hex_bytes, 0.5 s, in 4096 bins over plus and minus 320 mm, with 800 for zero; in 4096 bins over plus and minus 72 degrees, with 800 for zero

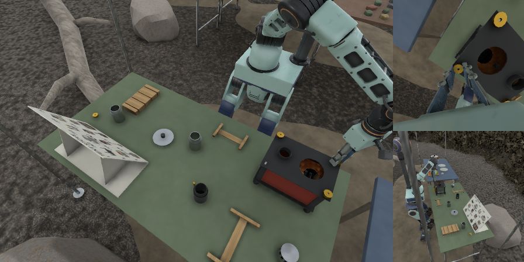R 513 679 385, 0 100 1, -94 0 -34, 25. Base. Camera 866, 0 80 60, 100 0 0

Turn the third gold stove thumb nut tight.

8018058017FE7FBE1EE56800800800
